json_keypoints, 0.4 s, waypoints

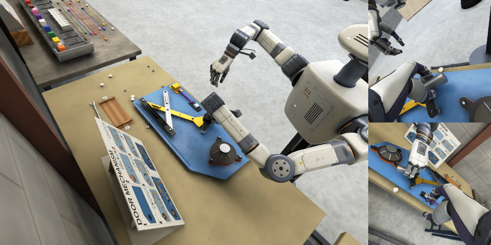R 420 -300 164, 0 0 -100, 91 42 0, 26, tips 14 26 124, 24 67 125, 6 67 125, -10 40 66, -21 39 60. L 492 -127 89, 1 -1 -100, 59 81 0, 25, tips 15 -26 124, 24 -66 125, 6 -67 125, -10 -43 56, -22 -42 51. Base. Camera 838 439 826, -20 -60 -77, -97 25 6
{"right": {"points": [421.0, -300.2, 284.3, 399.4, -309.5, 164.3, 441.5, -290.3, 164.2], "thumb": [14.5, 25.9, 124.1], "index": [23.6, 67.4, 125.4], "middle": [6.0, 66.9, 125.4], "ring": [-9.9, 39.9, 66.0], "little": [-21.5, 38.7, 59.6]}, "left": {"points": [490.8, -125.9, 208.9, 505.0, -108.5, 88.9, 478.2, -145.0, 88.9], "thumb": [15.4, -26.3, 123.9], "index": [23.8, -66.4, 124.9], "middle": [6.5, -66.7, 125.1], "ring": [-10.0, -42.6, 55.7], "little": [-22.0, -42.3, 50.7]}, "base": [0.0, 0.0, 0.000]}

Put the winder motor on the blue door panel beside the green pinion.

{"right": {"points": [420.7, -300.1, 284.4, 399.0, -309.5, 164.5, 441.4, -290.2, 164.4], "thumb": [14.5, 25.2, 124.3], "index": [23.7, 67.8, 125.5], "middle": [6.0, 66.8, 125.4], "ring": [-10.0, 39.8, 66.0], "little": [-21.3, 38.7, 59.5]}, "left": {"points": [489.6, -124.9, 206.5, 502.2, -114.3, 86.6, 484.0, -139.0, 86.4], "thumb": [18.1, -55.0, 113.3], "index": [21.8, -51.4, 119.9], "middle": [5.6, -51.6, 118.8], "ring": [-10.4, -42.1, 56.3], "little": [-21.6, -42.3, 50.6]}}
